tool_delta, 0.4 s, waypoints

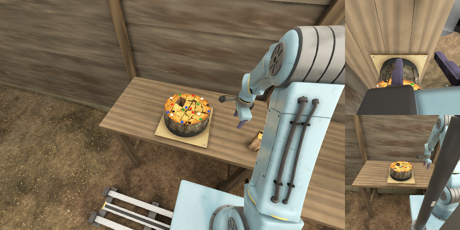R 313 560 440, -1 100 0, -6 0 -100, 62. Base. Camera 733, 0 79 62, 100 0 0

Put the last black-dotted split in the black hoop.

R604536503500501557500 B500500500
